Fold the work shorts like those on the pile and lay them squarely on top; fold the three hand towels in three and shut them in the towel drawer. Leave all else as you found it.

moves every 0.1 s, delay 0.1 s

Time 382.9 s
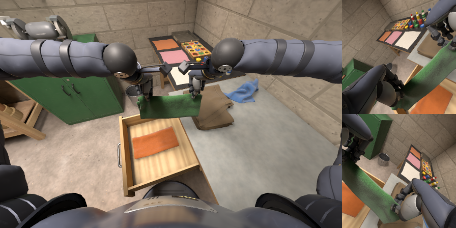C553 R524585341500600494474505596003t521529624i521547625m507546625r487547622l473549609e607532299 L478585337501600495492495400001t512469623i521453625m502452626r488453622l473451609e394529297 E500553

L501500500 B500500547
R502500499 B500500540
L501499500 B500500531
B500500523
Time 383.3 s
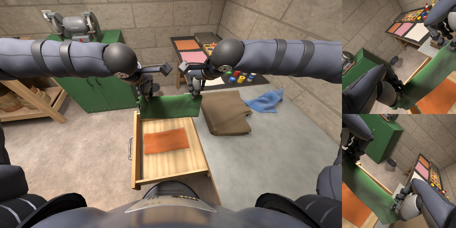C553 R524585341500600494474505596003t522529624i521548625m507546625r487547622l473549609e609532297 L478585337501600495492495400001t511469623i521453625m502452626r488453622l473451609e396529299 E500553

L501500500 B500500514
R502500500 L501500500
hold
hold
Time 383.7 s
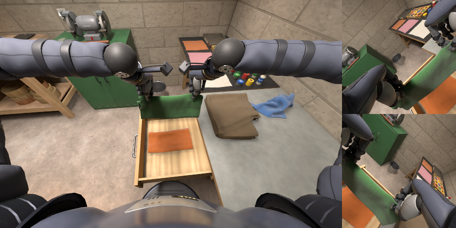C553 R524585341500600494474505596002t522529624i521548625m507546625r487547622l473549609e609532296 L478585337501600495492495400001t511469623i521453625m502452626r488453622l473451609e396529299 E500553

hold
hold
hold
hold
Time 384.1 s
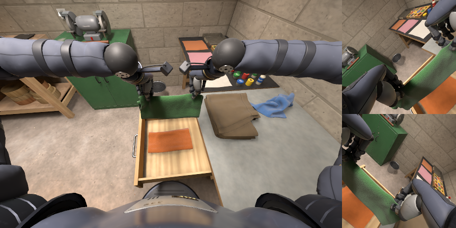C553 R524585341500600495474505596002t522529624i521548625m507546625r487547622l473549609e609532296 L478585337501600495492495400001t511469623i521453625m502452626r488453622l473451609e396529299 E500553

hold
hold
R499504498 L499504498
R498509496 L499509496
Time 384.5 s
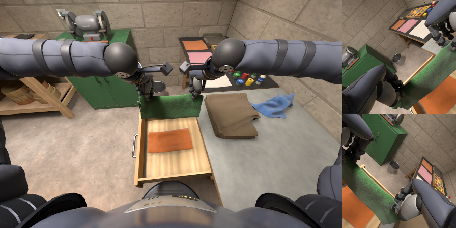C553 R524585341500600495474505596002t522529624i521548625m507546625r487547622l473549609e609532297 L478585337501600495492495400001t511469623i521453625m502452626r488453622l473451609e396530299 E500553

R498515494499500499500 L498515494499500500500
R497519493499501499500 L497519492
R497522492 L497522490499501501500
R497523491499501499500 L498523489
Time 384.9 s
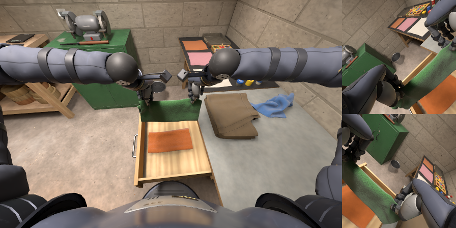C553 R523591339501600494475506597002t522529624i521548625m507546625r487547622l473549609e608534298 L477591335501600494492494401001t511469623i521453625m502452626r488453622l473451609e395532300 E500553

R498524490 L499523489499500500500
R499524490499500499500e497508504 L499524489498500500500e500509502
R499524490499500500500e498508503 L499524489
R500523489498501500500 L501523489499501501500
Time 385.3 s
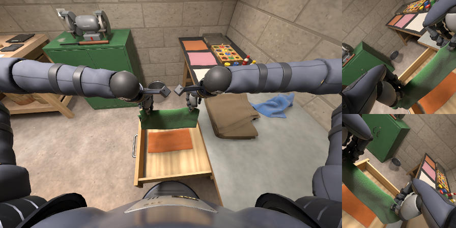C553 R523602334502600492476508597002t522529624i521548625m507546625r487547622l473549609e607539300 L477602330500600492491492401001t511469623i521453625m502452626r488453622l473451609e395538301 E500553

R501523488 L501523488498500501500
R502523488499500499500 L501523488498500500500
R502523488499500499500 L501523488
R501523487498500499500 L501522487499500500500
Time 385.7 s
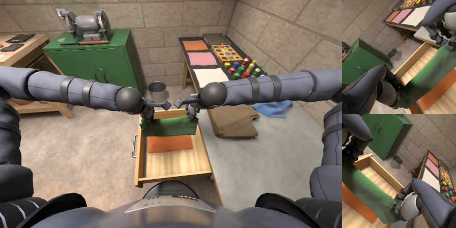C553 R523612329502599490477510597002t522529624i521548625m507546625r487547622l473549609e607545301 L477612325499599490491490401001t511469623i521453625m502452626r488453622l473451609e396544303 E500553

R501522487 L501522487498500500500
R501522487498500500500 L502523487498500500500e504513504
R502523488e498511501 L502523488e507511505
R502524489498500500500 L501523489498500500500e505514504
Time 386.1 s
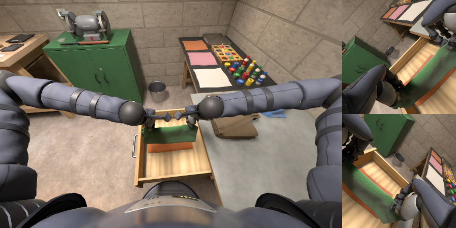C553 R523620324503599488477512596002t522529624i521547625m507546625r487547622l473549609e607549302 L478620320499599488491488401001t511469623i521453624m502452626r488453622l473451609e397548304 E500553

R501524490 L501523490
R500525490 L500525490499500500500
R501524491499499499500 L500525491499500501500
R501525493 L501525493e506516503
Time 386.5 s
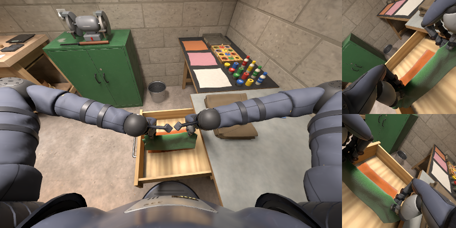C553 R524633319503599486477514596002t522529624i521547625m507546625r487547622l473549609e606557302 L478633315499599485491485402001t511469623i521453624m502452626r488453622l473451609e400557306 E500553

R501526498498500500500 L501525498499500500500e504513502
R500525502 L499526502498500500500e503514500
R499523507499500500500 L499524506e503512500
R499523510499500499500 L499523510499500500500e503511500
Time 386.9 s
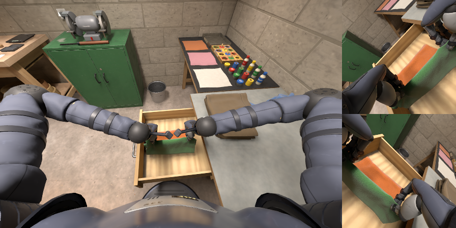C553 R524642319504599484476516596002t522529624i521547625m507545625r487547622l473549609e604562303 L478642314498599484491483402001t511469623i521453624m502452626r488453622l473451609e401561306 E500553

R499521514 L498520515e502507500
R499519517 L497519518
R498518519 L498518518
R498518519501500501500e493507503 L498519518501499500500
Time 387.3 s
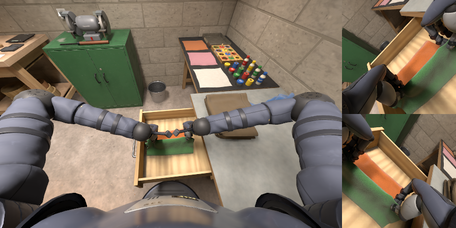C553 R523651324505598483477518596002t522529624i521547625m507545625r487547622l473549609e601566304 L478651320498598483491482402001t511469623i521453624m502452626r488453622l473451609e402565306 E500553

R498518518e492508503 L498518519
R499517518502500500500e491509503 L498517519502500500500
R499517519503500500500e491509503 L498516519503500499500
R498516520503500501500 L497515520503500499500
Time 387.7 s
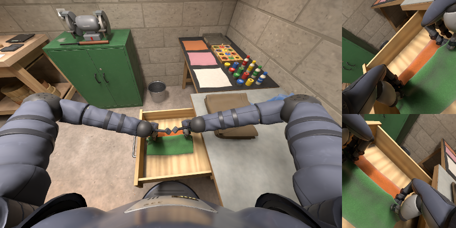C553 R523659332504599484477516596002t522529624i521547625m507545625r487547622l473549609e598570305 L477659328498599484491484402001t511469623i521453624m502452626r488453622l473451609e404569307 E500553

R498513520503500501500 L497514519503500500500
R498510519503500501500 L498511518503500500500
R499508515 L499507515
R499504512502500500500 L499504512502500500500
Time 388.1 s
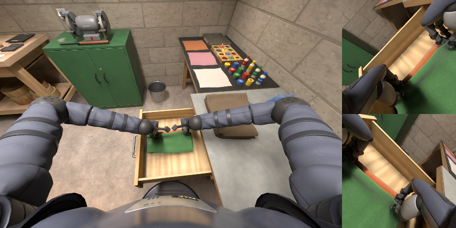C553 R522666342503599488476512596002t522529624i521548625m507546625r487547622l473549609e594574306 L476666337499599488491488401001t511469623i521453624m502452626r488453622l473451609e406572307 E500553

R500501507 L499502507
hold
hold
hold
R500500501t497529489i498485493m498494496r500503500l499503501 Lt507472489i498514493m503507495r499497500l499498500
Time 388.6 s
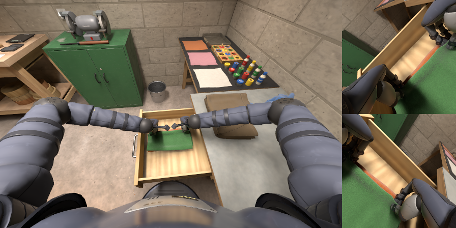C553 R521666344503599490476511597002t522529624i521548625m507546625r487547622l473549609e593574307 L476666340499599489491489401001t511469623i521453624m502452626r488453622l473451609e406573307 E500553

Rt495513496i500503500m497508500r500511501l498509502 L500500501t505488496i499497500m501494499r498488501l497488502e500497501
R500500502t494494500i501523502m498525502r499527502l498521501 L499500503t504508500i500477502m500475501r499475501l498475501e501498501
R500500503t493487501i500529501m499528501r499525500l501527499 L499499504t503516502i500475501m501479500r499474500l501475500e501498501
R499500503500500501500t495482501i499523498m499519499r501517499 L500499503t503520502i500478499m502485499r501483499e500497501
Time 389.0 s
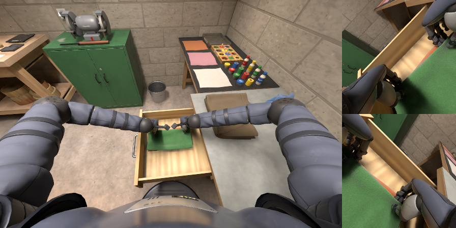C553 R522666345503599490477511597019t518529623i522562627m505562626r486566624l470564611e593574307 L475666340499599490491489401018t514470623i521439626m503435627r486435623l470432611e406572307 E500553

R499499503t498490500i499511498m499510499r501507498l501510499 L500499503501500500500t501512501i500488499m501491499r501492499l502492498
R500499503501500500500t500497500i500502499l501503500 L500499503t500503500m500494499
R500499504501500500500l500501500 L500499503i500499500
R499499503 L500500503
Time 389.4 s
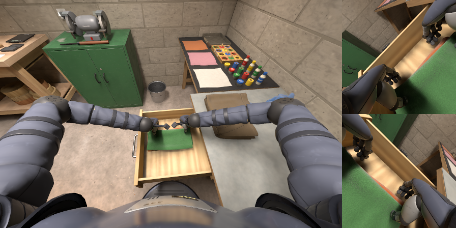C553 R521666346502600491476510597047t515515624i521578625m504577625r487577622l472580610e593574307 L475666342499600490491490401047t515485625i521422625m504423626r487422622l473421609e407572307 E500553

R499499503 L500500504t500499500
R499499504 L500499503501500499500
R500500504501500500500 L499499503
R500500503 L499499503
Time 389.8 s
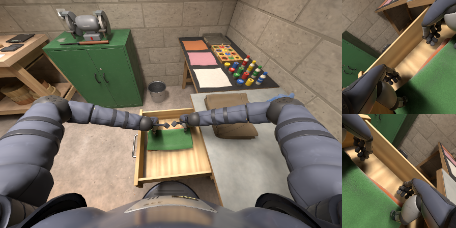C553 R521666348502600491476509597047t515516624i521578625m504577625r487578621l472580609e592574307 L475666343500600491491491401047t515484625i521423625m504422625r487422622l473420609e406572307 E500553

R500500502 L500499503
R499499502 L500499503
R500499502
R500500501
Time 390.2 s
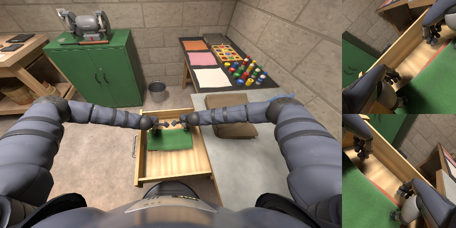C553 R521666349502600491476509597047t515516624i521578625m504577625r487578621l472580609e592574307 L475666344500600491491491401047t515484625i521423625m504422625r487422622l473420609e407572307 E500553

hold
R500500500
hold
R500498500e500496501 L500498501
R500487502501500501500e502490502 L500487502501500500500
R499474503502500501500e507484501 L500475503502500500500
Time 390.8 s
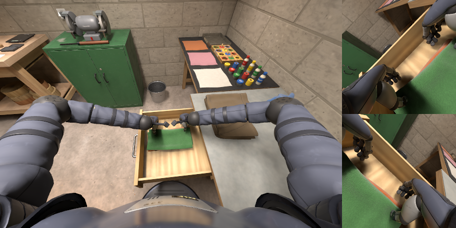C553 R521666349502600491476509597047t515516624i521578625m504577625r487578621l472580609e592574307 L475665345500600491491491401047t515484625i521423625m504422625r487422622l473420609e407572307 E500553

R500468501502500501500e509482500 L500469501502500500500
R500467499502500500500 L500469498502500500500
R501468496 L500469496e493481499
R501469493501500500500 L501469494501500500500e493480499
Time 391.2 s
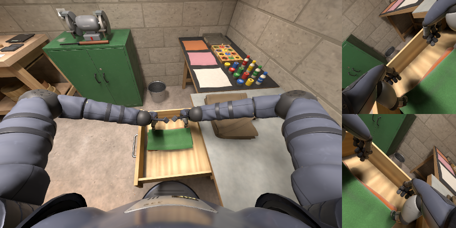C553 R521653350501600495476506597047t515516624i521578625m504577625r487578621l472580609e595566307 L475653345500600494491494401047t515484625i521423625m504422625r487422622l473420609e403565307 E500553

R501469490501500501500 L501468491502500500500e492480498
R501471488501500501500 L501470488
R501481492501500500500 L501481492
L500494497
